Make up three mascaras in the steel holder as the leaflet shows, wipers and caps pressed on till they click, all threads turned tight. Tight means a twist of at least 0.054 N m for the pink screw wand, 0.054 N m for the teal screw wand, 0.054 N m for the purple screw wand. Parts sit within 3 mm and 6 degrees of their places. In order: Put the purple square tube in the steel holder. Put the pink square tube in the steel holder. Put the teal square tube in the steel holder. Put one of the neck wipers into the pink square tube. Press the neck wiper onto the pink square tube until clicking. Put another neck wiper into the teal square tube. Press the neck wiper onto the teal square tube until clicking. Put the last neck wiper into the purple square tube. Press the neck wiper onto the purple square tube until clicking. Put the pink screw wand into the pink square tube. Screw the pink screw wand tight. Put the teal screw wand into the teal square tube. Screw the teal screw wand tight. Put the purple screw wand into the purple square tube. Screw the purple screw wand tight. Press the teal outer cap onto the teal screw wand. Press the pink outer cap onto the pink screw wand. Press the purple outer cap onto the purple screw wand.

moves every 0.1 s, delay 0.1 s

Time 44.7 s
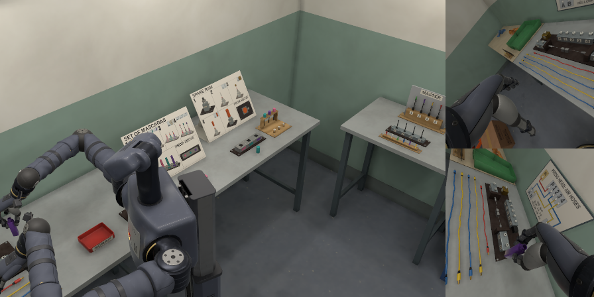C537 R299804538500600499401500489014t515533624i524562626m506562625r490542556l478542551e352765617 L333794465500600500589500545096t515512623i521394624m504394625r487393622l472396602e393756405

B480499531
R503498499 B469499547
L506497499 B461498559
R504497499500499501500 L505498499 B456497567
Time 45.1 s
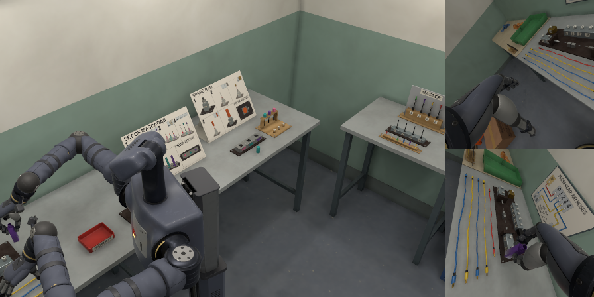C537 R303805530501600499402501481014t515533624i524562626m506562625r490542556l478542551e351765612 L343795460501600500586499552096t515512623i521394624m504394625r487393622l472396602e408756404

B454497571
B455497566
L499500501 B459498560
B466498549
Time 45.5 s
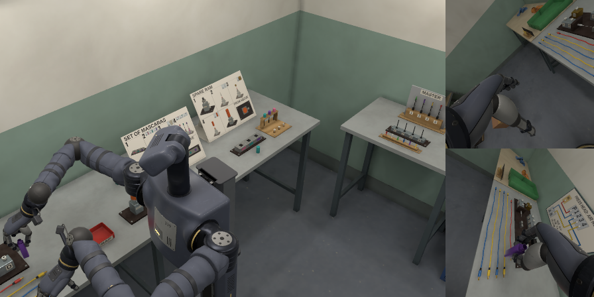C537 R320804510500600500408500461014t515533624i524562626m506562625r490542556l478542551e349765601 L373794450500600500573500568096t515512623i521394624m504394625r487393622l472396602e447756408

B476499535
R498501500 L498501499 B488500518
L496502499 B495500505
R496502500500501499500 L495502500 B493500500
